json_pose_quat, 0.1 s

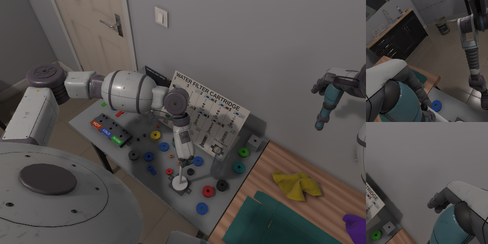R 615 -437 567, 0 -1 -100, 100 0 0, 119, tips 21 -14 152, 30 130 154, 6 130 155. L 466 -74 251, -1 -2 -100, 77 64 -2, 0, tips 22 -43 153, 24 -70 155, 9 -56 78. Base. Camera 69 -169 1063, 57 15 -81, 31 -95 4
{"right": {"position": [0.615, -0.437, 0.567], "rotation": [0.003, 0.707, 0.707, -0.001], "gripper": 0.119, "thumb": [0.021, -0.014, 0.152], "index": [0.030, 0.130, 0.154], "middle": [0.006, 0.130, 0.155]}, "left": {"position": [0.466, -0.074, 0.251], "rotation": [0.001, 0.427, 0.904, -0.013], "gripper": 0.000, "thumb": [0.022, -0.043, 0.153], "index": [0.024, -0.070, 0.155], "middle": [0.009, -0.056, 0.078]}, "base": [0.000, 0.000, 0.000]}

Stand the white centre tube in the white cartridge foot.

{"right": {"position": [0.616, -0.438, 0.566], "rotation": [0.002, 0.707, 0.707, 0.000]}, "left": {"position": [0.466, -0.076, 0.251], "rotation": [0.000, 0.628, 0.778, -0.003], "thumb": [0.023, -0.053, 0.150], "index": [0.026, -0.058, 0.151]}}
